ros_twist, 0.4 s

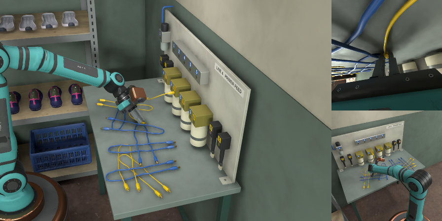R 696 -31 19, 43 -57 -70, 80 60 0, 11. Camera 278 -1407 983, 31 79 -53, 93 -35 2

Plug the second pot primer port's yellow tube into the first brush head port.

twist: {linear: {x: 0.001, y: -0.001, z: 0.002}, angular: {x: 0.00, y: -0.01, z: -0.02}}
gripper: {position: 0.026}
